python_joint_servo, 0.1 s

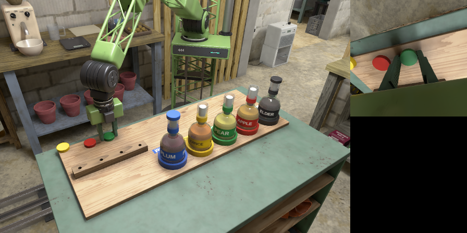R joints 12 57 72 0 51 -54, 1031 -213 18, 0 -1 -100, -67 75 -1, 40. Torso joints 649. Base. Camera 1735 123 638, -81 -11 -58, -15 99 2
arm.servo_j([0.214, 1.001, 1.248, -0.008, 0.888, -0.937])
arm.gripper.move(0.040)
torso.move(0.649)
base.move(0.000, 0.000, 0.000)

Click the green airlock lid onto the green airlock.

arm.servo_j([0.214, 0.993, 1.248, -0.008, 0.896, -0.937])
arm.gripper.move(0.001)
